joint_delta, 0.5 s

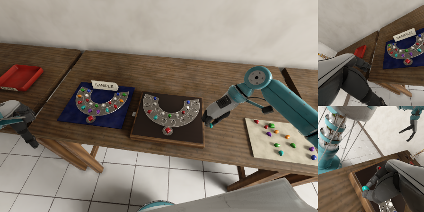R joints 19 48 -18 103 86 -86 -70, 372 -273 84, 0 1 -100, -6 100 1, 2, tips 15 33 125, 16 58 126, 6 43 73. L joints 53 70 -57 138 38 -90 81, 412 302 200, 2 1 -100, -94 -34 -2, 96, tips 15 12 123, 21 -106 124, 4 -106 125. Torso joints 367. Base. Head -12 53. Camera 121 -16 595, 59 -13 -80, -21 -98 0

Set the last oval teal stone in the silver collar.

R655355382381426472507498t501503499i500498499m500500500 L500500500500500501500500 B500500500
